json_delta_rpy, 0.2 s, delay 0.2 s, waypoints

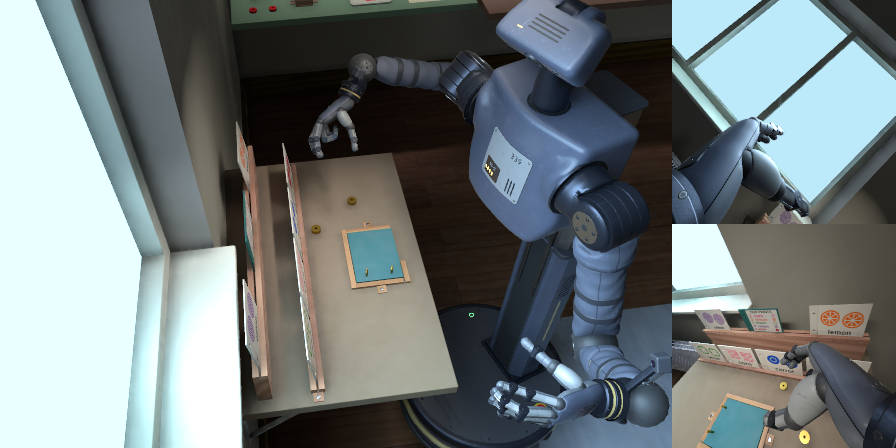R 332 -402 235, 14 71 -69, 95 -30 -11, 76, tips 15 1 124, 24 90 125, 6 94 125, -10 40 67, -21 40 59. L 391 380 443, 48 -87 13, -83 -50 -26, 96, tips 15 12 123, 21 -106 124, 4 -106 125, -13 -107 122, -28 -104 102. Camera 826 687 1313, -27 -60 -75, -90 43 -2

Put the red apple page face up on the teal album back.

{"right": {"position": {"x": 19.6, "y": -53.3, "z": -20.0}, "rotation": {"roll": 0.2, "pitch": -0.3, "yaw": -0.8}, "grip": 0.28, "thumb": {"thumb_x": 0.0, "thumb_y": 24.3, "thumb_z": 0.0}, "index": {"index_x": 0.1, "index_y": -26.3, "index_z": -0.1}, "middle": {"middle_x": 0.0, "middle_y": -27.4, "middle_z": 0.1}, "ring": {"ring_x": -0.1, "ring_y": 0.1, "ring_z": -0.5}, "little": {"little_x": 0.3, "little_y": 0.0, "little_z": 0.0}}, "left": {"position": {"x": 0.6, "y": -0.1, "z": 0.6}, "rotation": {"roll": 0.0, "pitch": 0.0, "yaw": -0.2}}}
